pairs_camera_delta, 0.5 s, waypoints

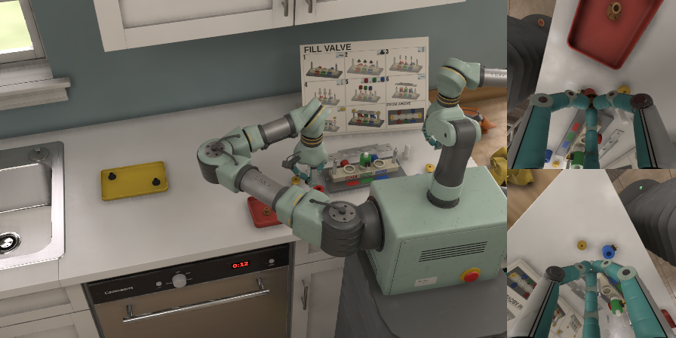R 538 -78 1776, 2 73 69, -80 42 -42, 3, tips 0 -9 146, 9 5 146, -8 4 146. L 160 32 1748, 2 73 69, -94 -23 27, 8, tips 0 11 132, 11 -6 132, -10 -6 132. Base. Camera 1312, -2 -73 -69

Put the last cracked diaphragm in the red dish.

R: position x=-1 y=+0 z=-1 rotation rx=-0.1 ry=+0.2 rz=-0.2 grip=-3 thumb thumb_x=+0 thumb_y=+8 thumb_z=-4 index index_x=-10 index_y=-5 index_z=-6 middle middle_x=+10 middle_y=-7 middle_z=-7 | L: position x=-91 y=+61 z=-6 rotation rx=-0.1 ry=-0.9 rz=-0.6 grip=-8 thumb thumb_x=+0 thumb_y=-3 thumb_z=-2 index index_x=-6 index_y=+3 index_z=-3 middle middle_x=+6 middle_y=+3 middle_z=-4 | base forward=+0 left=+0 turn_left=+0.0
